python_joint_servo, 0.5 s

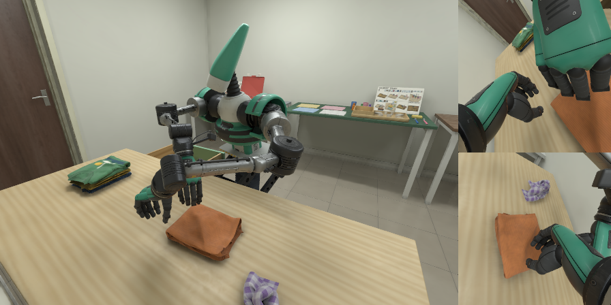R joints 101 -8 -88 70 84 -60 9, 467 253 884, -4 -8 -100, 33 94 -9, 30, tips 15 25 125, 21 69 126, 4 69 126, -13 70 122, -28 71 109. L joints 86 53 -67 71 115 -79 -66, 590 263 880, 0 -7 -100, -17 98 -7, 30, tips 15 -24 124, 21 -69 125, 4 -69 125, -13 -70 122, -27 -71 109. Torso joints 173. Base. Camera 755 780 1286, -59 -71 -38, -77 64 -1
right.servo_j([1.765, -0.147, -1.531, 1.215, 1.463, -1.049, 0.150])
right.gripper.move(0.030)
right.move_thumb(0.015, 0.025, 0.125)
right.move_index(0.021, 0.069, 0.126)
right.move_middle(0.004, 0.069, 0.126)
right.move_ring(-0.013, 0.070, 0.122)
right.move_little(-0.028, 0.071, 0.109)
left.servo_j([1.502, 0.931, -1.166, 1.243, 2.004, -1.379, -1.161])
left.gripper.move(0.030)
left.move_thumb(0.015, -0.024, 0.124)
left.move_index(0.021, -0.069, 0.125)
left.move_middle(0.004, -0.069, 0.125)
left.move_ring(-0.013, -0.070, 0.122)
left.move_little(-0.027, -0.071, 0.109)
torso.move(0.173)
base.move(0.000, 0.000, 0.000)

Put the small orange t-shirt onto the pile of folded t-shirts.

right.servo_j([1.821, -0.114, -1.585, 1.354, 1.304, -1.066, 0.588])
right.move_thumb(0.015, 0.024, 0.125)
right.move_index(0.021, 0.070, 0.126)
right.move_little(-0.028, 0.072, 0.109)
left.servo_j([1.529, 0.905, -1.183, 1.229, 1.966, -1.415, -1.164])
left.move_little(-0.027, -0.072, 0.109)
